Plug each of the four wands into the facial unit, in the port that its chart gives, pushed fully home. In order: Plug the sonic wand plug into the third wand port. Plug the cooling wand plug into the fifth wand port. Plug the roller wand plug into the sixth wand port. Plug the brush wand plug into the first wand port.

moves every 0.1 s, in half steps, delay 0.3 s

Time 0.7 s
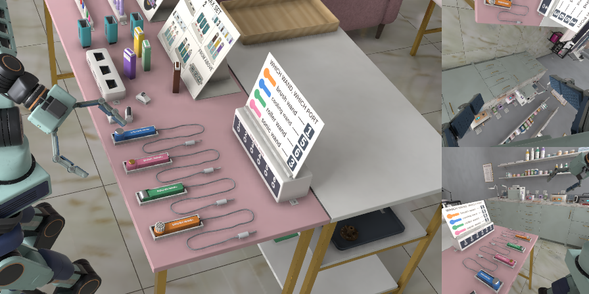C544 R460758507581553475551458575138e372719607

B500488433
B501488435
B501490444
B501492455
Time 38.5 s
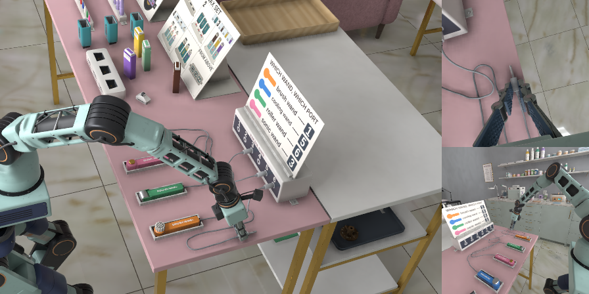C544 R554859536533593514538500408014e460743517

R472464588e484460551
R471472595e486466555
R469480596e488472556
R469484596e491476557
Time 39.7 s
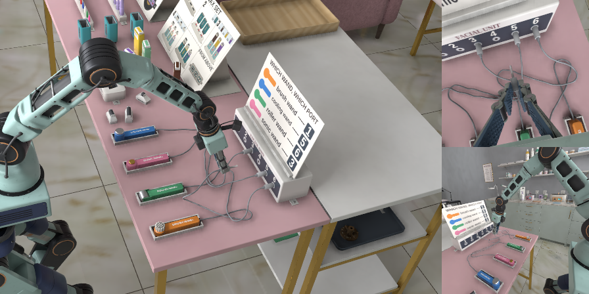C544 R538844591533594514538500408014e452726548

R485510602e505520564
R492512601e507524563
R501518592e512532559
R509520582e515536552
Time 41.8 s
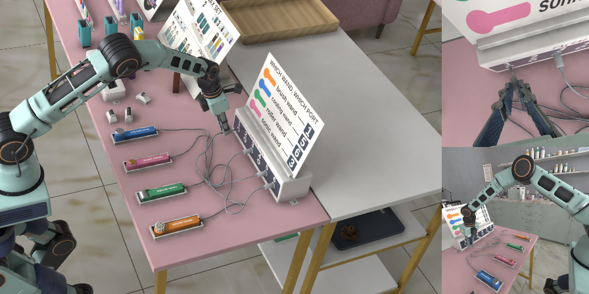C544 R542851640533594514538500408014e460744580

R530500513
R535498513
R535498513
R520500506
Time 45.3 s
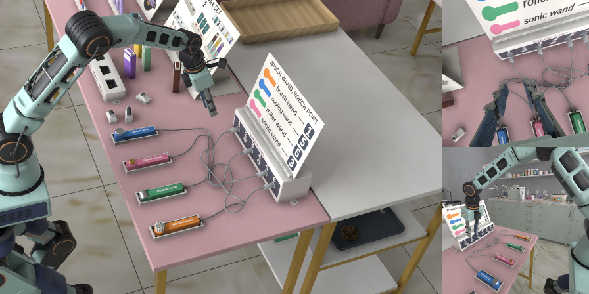C544 R526823633533593514538500408036e443722570

hold
hold
hold
hold
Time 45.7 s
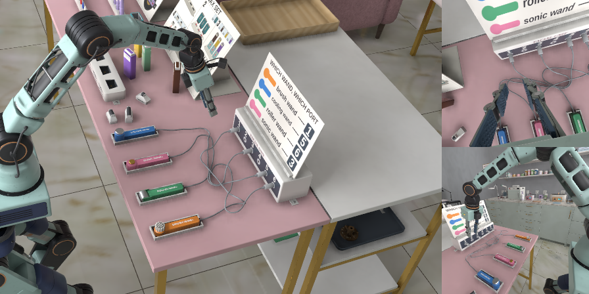C544 R526823633533593514538500408036e443722570

hold
hold
hold
hold
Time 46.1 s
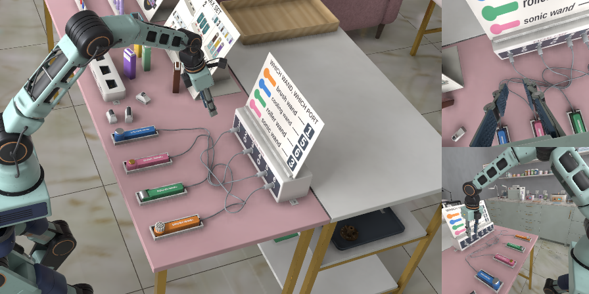C544 R526823633533593514538500408036e443722570

done
